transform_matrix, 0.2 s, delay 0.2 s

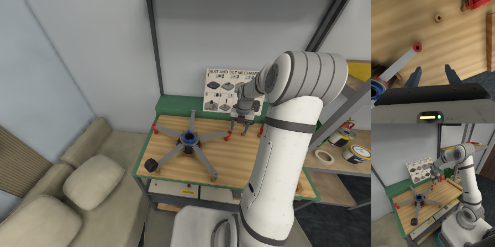R 559 -61 182, -7 -10 -99, -28 -95 11, 60. Base. Camera 4 161 737, 71 10 -70, 14 -99 0
matrix: 0.958 -0.279 -0.070 0.559 -0.285 -0.954 -0.096 -0.061 -0.040 0.112 -0.993 0.182; gripper: 0.060
base: 0.000 0.000 0.000

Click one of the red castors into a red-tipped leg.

matrix: 0.585 -0.810 -0.032 0.620 -0.803 -0.574 -0.162 -0.163 0.113 0.121 -0.986 0.172
